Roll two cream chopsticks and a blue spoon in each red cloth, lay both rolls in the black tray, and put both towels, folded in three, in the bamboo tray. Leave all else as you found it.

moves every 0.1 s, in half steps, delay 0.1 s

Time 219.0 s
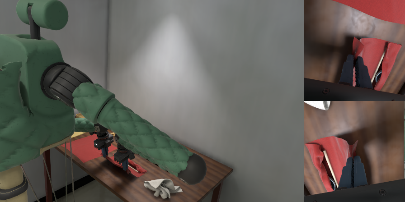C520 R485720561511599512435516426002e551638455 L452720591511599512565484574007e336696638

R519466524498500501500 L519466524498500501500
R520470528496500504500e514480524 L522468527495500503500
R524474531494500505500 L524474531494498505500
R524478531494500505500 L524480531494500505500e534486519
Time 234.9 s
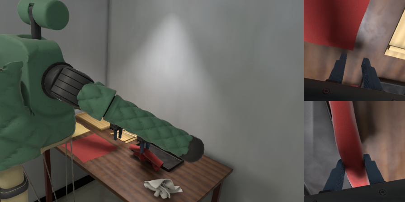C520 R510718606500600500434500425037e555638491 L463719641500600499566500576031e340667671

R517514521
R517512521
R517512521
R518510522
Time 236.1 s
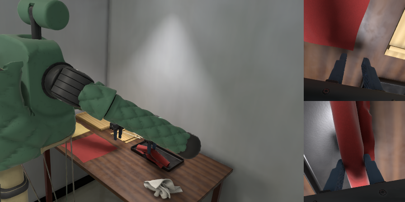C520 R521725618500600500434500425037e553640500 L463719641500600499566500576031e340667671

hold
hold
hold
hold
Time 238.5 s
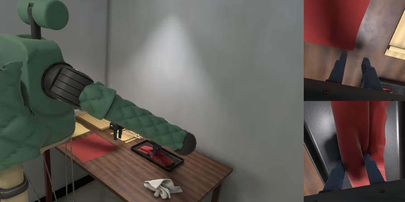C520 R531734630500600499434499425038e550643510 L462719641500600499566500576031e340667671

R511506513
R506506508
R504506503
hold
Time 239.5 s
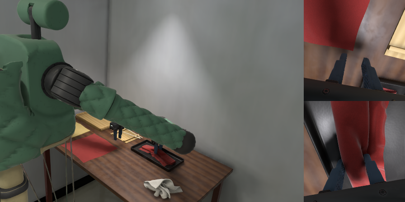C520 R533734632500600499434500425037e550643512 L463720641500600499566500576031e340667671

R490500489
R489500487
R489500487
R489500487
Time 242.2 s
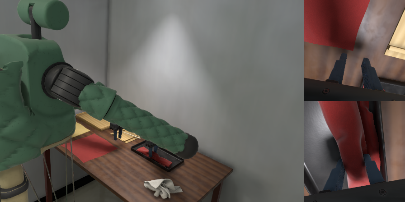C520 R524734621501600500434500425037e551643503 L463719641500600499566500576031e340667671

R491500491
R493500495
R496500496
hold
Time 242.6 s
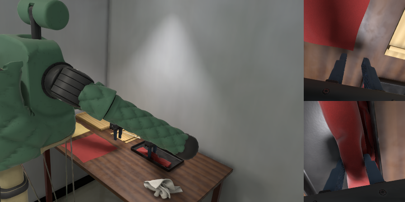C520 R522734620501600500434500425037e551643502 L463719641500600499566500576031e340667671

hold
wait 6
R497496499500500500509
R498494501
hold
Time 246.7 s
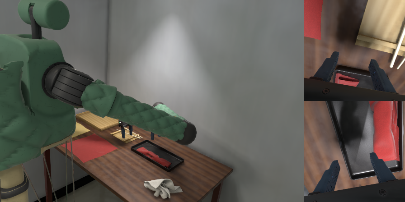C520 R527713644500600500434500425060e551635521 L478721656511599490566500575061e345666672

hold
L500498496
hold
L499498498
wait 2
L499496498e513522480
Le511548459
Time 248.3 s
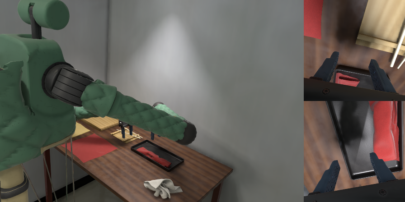C520 R527713644500600500434500425060e551635521 L478721656511599490566500575061e348689647

Le528530453
hold
L497498499
hold
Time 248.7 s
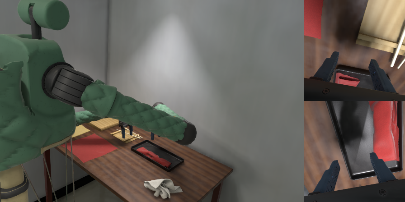C520 R527713644500600500434500425060e551636521 L478721656511599490566500576061e351696637

hold
hold
R493496504500500500497 L495492516503500501496
R487498509500498500496 L490486534506500504500
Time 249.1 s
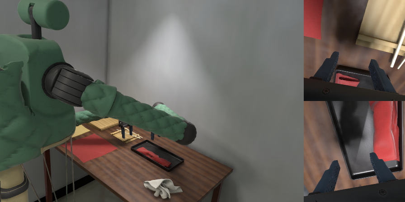C520 R527713644500600500434500425060e551636521 L478721656511599490566500576061e351696637

R478498515 L488480553508500503500
R474498520500498500500 L485476565509500505496
R472498520 L481476570511500504500
R472500520502498499500 L479478571511500504496
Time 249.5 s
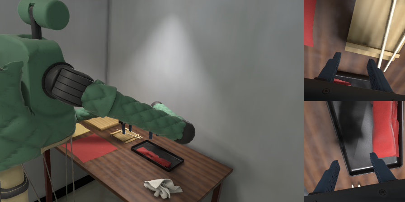C520 R524713647500600500435500424060e549636525 L476718667508600496566498575053e351692643

R470500521502496499496 L480480568511500504500
R472498520 L479486566511498504496
R470498521500498500496 L477492567507500501500e500482522
R469500524500496500500 L476496568506500499496
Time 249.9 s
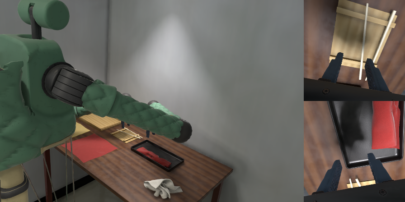C520 R518714652500600500436500423052e547638530 L472715682506600504565493575045e348687651

R468500525500496500496 L474498569505500497500
R468498525500496500500 L471496568505502497496
R467500523500496500496e478502542 L471496568504502496500
R467500523 L470498566504500496497
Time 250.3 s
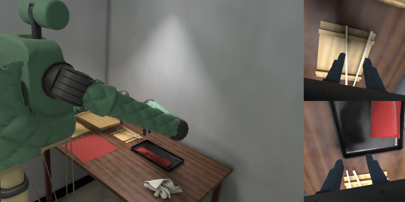C520 R511714658500600500439500421044e543639537 L467715698507599507566490574037e344683656

R465500524500498500496 L468496567
R465500524500496500500 L468496567504502498500
R468500525502496499496 L471498563505502497500
R468500525 L470498566505500497497
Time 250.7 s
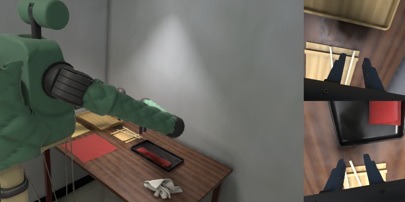C520 R504715664500600499440499420036e539639544 L460715713509599509566487574034e339679660

R465500524500498500496 L471496563504500496500
R465500524500496500500 L472496565504500496500
R465502524500496500496 L473498562505502497500
R467502523 L475498562505502497497
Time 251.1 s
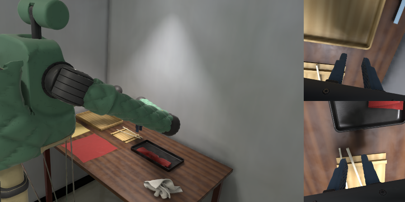C520 R496716670500600500442500418028e535641551 L454715728512598513566483573031e335675664

R467502523502498499497 L477498563504500496500e515488513
R467504523502496499496 L479498562504500496500e520490513
R467506523500496500500 L485498559
R469508522500496500500e467502541 L485502561504502498500
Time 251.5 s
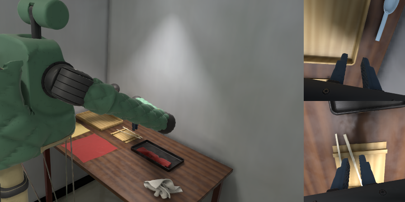C520 R489717676501600500444500417020e529642557 L449716743515598515566479572028e334672666

R467512523501496502500 L490512561505502497500
R469518524500496500500 L493522559
R470520521502496499500 L496530551504500498500
R475520517502496499500 L498530546504500498500
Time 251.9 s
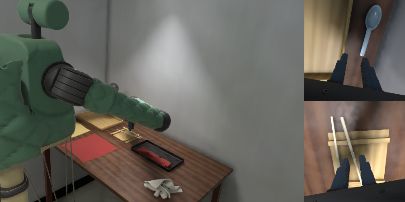C520 R482721682500600499447499415020e523643564 L447719757516597517567476571028e337669669

R481516512 L497522535504500498500
R487512509500498500500 L499514525
R490504503 L501506511
hold
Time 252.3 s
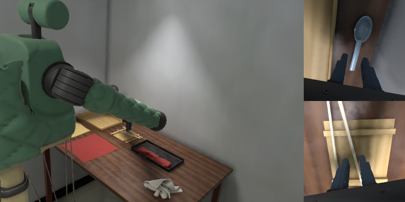C520 R477725686500600499449500414020e519645568 L446726766517597519567475570028e341668671

hold
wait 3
R501498497
R503496496 L501494497
hold
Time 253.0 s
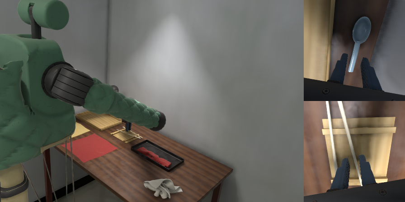C520 R477726686501600500449500414020e518645568 L446726766517597519566474570028e342668671

hold
hold
R499502498 L501500497
R499506498 L502506499
R501510497 L503512501
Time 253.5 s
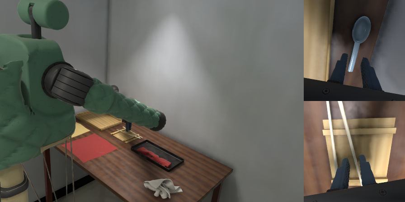C520 R477726686501600500449500414020e518645568 L447726766517597519566474570028e342668671

R501514497 L503516501
R498514496 L503516501
R498514496 L504516503
R501512497 L501514502
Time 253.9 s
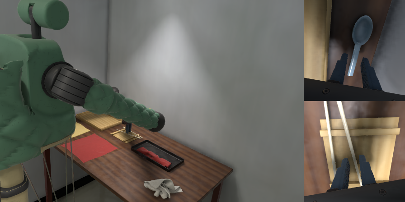C520 R477730686500600500449500414020e517647568 L448730767517597519567474570028e344668670

R501512497 L502512499
R498508496 L502508499
R498504496 L502504499
R498500496 L500500500
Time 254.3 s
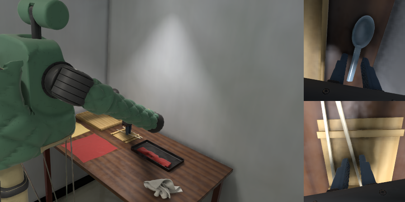C520 R477733686501600499449500414020e516648568 L448734768517597519567474570028e346669670

hold
hold
hold
R501498497500500500497 L500496496500500500497
hold
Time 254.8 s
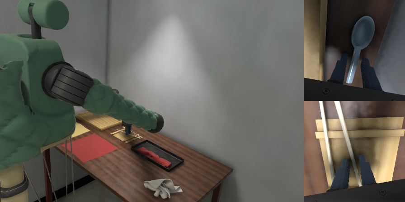C520 R477733686501600500449500414020e516648568 L448734768517597519566474570028e346669670

R499496498
R499496498500500500497 L499496498502500499497
hold
R501496497501500502497 L499496498500500500497
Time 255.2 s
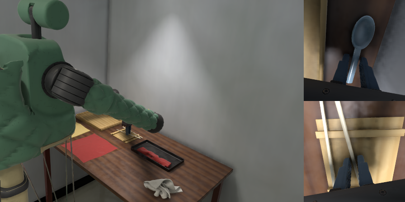C520 R477733686501600499449500414014e516648568 L448735768518596519566474570022e346669670

L501494497
R500496496502500499497 L501494497500500500497
hold
R499496498500500500497 L498496496500500500497
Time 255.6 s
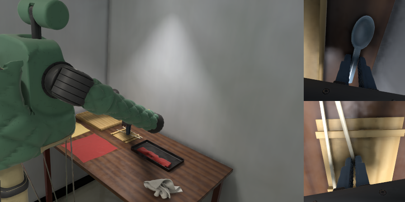C520 R477733686500600500449500414006e516648568 L448734768518597519566474570016e346669670

hold
L501496497500500500497
hold
L501496497500500500497
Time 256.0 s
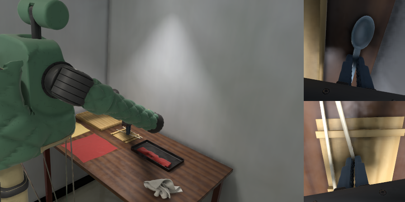C520 R477733686500600500449500414005e516648568 L448734768518597519566474570010e346669670

R500498496500500500507
hold
hold
hold
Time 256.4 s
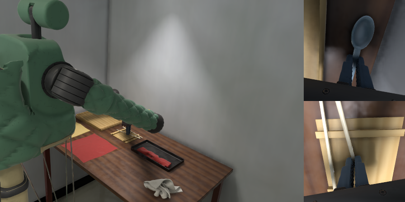C520 R477733686500600500449500414005e516648568 L448734768518597519567474570009e346669670

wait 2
R501482497 L497478495
R498468496 L494462492
R495462494e501484511 L488452486
R489464487500502500500 L485450478
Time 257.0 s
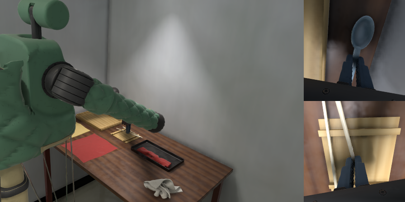C520 R477729686500600500449500414005e517647568 L448730767518597519566474570009e344668670

R472468476500506500500 L482452473
R455476462500506500500 L480460465498500501500
R444484454500506500500 L477472462
R440490451500506500500 L478478464498498501500
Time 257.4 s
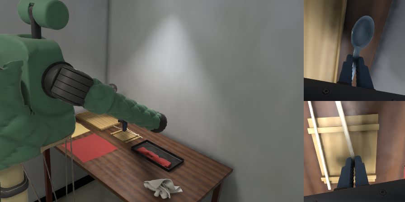C520 R469724680500600500446500416005e520646566 L443721761517597519567475570009e336668670

R444496454500506500500 L480484468
R445498456498506501500e490514498 L480488469499498503500
R448498459498504501500 L481492471
R447498457500504500500 L482494473496500502500
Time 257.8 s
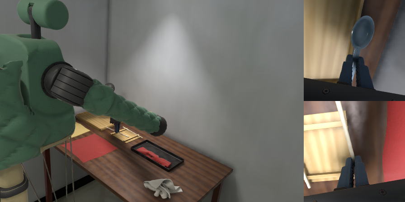C520 R457723670501600500442500419005e520650562 L439718754516597518566476571009e329670668

R445500456500506500500 L484492472
R445500456 L484492472
R445502456500504500500 L483494470498500501500
R448502459500506500500 L484494472498498501500
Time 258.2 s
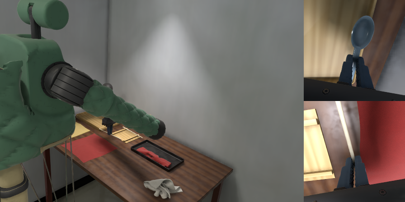C520 R445724661501600500439500421005e519654560 L435718749515597517566477572009e323670667

R448504459e485516501 L484494472
R451504460500504500500 L481496471498500501500
R455506460500506500500 L480494469
R457510459 L480494465498498501500
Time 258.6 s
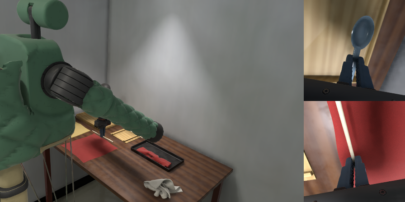C520 R433725653501600500436501423005e516658559 L431717743515598516566478572009e318671665

R462520463500502500500 L480496465
R470528470500502500500 L482496469500498500500
R478526478 L485498474500498500500e495510489
R485520483501502502500 L490498480
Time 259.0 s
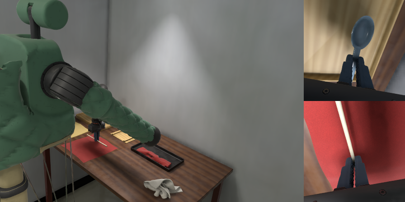C520 R426730646501600500435500424005e513663557 L427717736514598516564479573009e311672662

R493510490 L496498487
hold
R501496497
hold
hold
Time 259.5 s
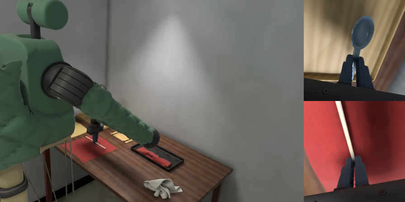C520 R424733645500600500434500425005e512665555 L426717735514598515564479574009e309673661

R501500497
R501502497
R501506497
R499508498
R499508498
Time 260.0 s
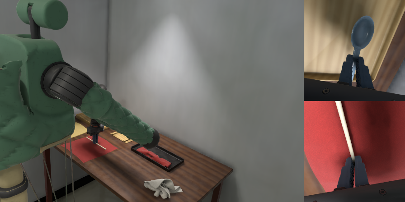C520 R424734645500600500434500425005e512665555 L426717735514598515564479574009e309673661

R499506498
R500506496
hold
R501500497
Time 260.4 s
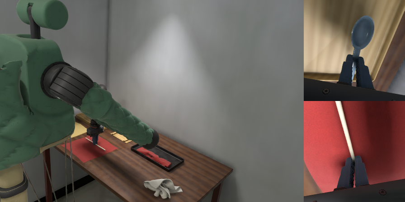C520 R424736645500600500434500425005e512666555 L426717735514598515564479574009e309673661

hold
hold
R499496498
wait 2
R501496497500500500510
hold
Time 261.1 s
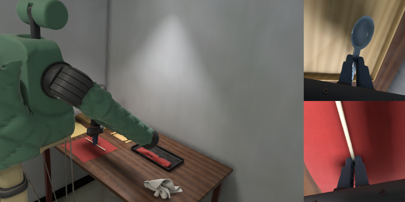C520 R424736645500600500434500425005e511666555 L426717735514598515564479574009e309673661

hold
hold
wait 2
R499478498
R502458499
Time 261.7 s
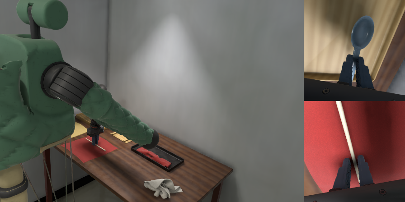C520 R424736645500600500434500425015e511666555 L426717735514598515564479574009e309673661

R506452504
R513458509e509476518
R528464520
R543472532
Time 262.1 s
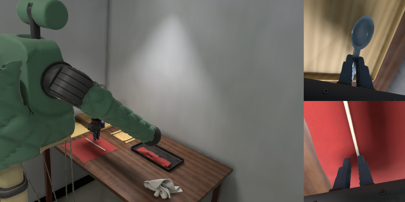C520 R426726647500600500434500425015e514662556 L426717735514598515564479574009e309673661

R555476544
R562478549500500500503
R570482555
R570486557
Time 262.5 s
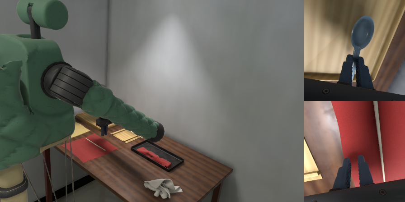C520 R439722657500600500434500425015e517657558 L426717735514598515564479574009e309673661

R568490551
R565492550
R562494549e497476526
R561496546
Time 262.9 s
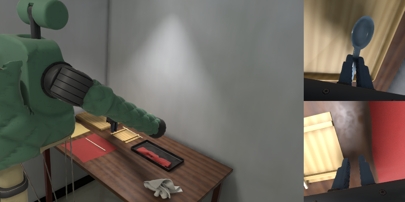C520 R454721669500600499434499425018e519652561 L426717735514598515564479574009e309673661

R563498547502502499500
R563498547
R563498547
R558500545500502500500
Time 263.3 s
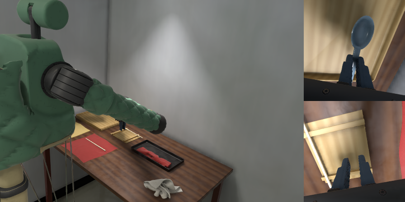C520 R468721680500600500433500425018e519648565 L426717735514598515564479574009e309673661

R555502544
R548504539
R543510532e476488532
R533516526502502499500
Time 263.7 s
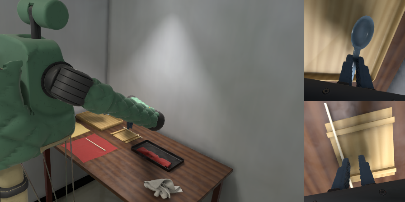C520 R480723690499600499433499426018e517646569 L426717735514598515564479574009e309673661

R522522518
R513524509
R508514503
hold
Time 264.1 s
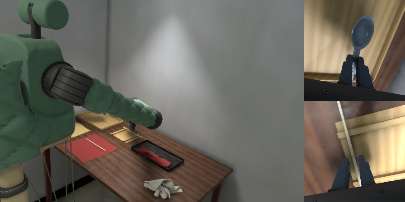C520 R485728694500600499432499426018e514645572 L426717735514598515564479574009e309673661

hold
hold
hold
R499500498
R499504498
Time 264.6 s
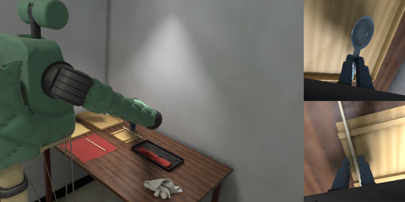C520 R485728694500600500432500426018e514645573 L426717735514598515564479574009e309673661

R499510498
R501512497
R500512496
R500510496
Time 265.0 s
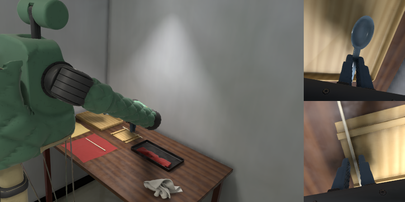C520 R485731694500600500432500426018e512647573 L426717735514598515564479574009e309673661

R498508496
R499506498
hold
hold
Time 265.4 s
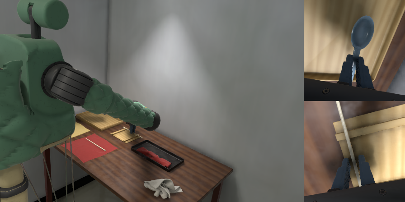C520 R485734694500600500432500426018e511648573 L426717735514598515564479574009e309673661

hold
R500496496500500500497
hold
hold
R501496497502500499497
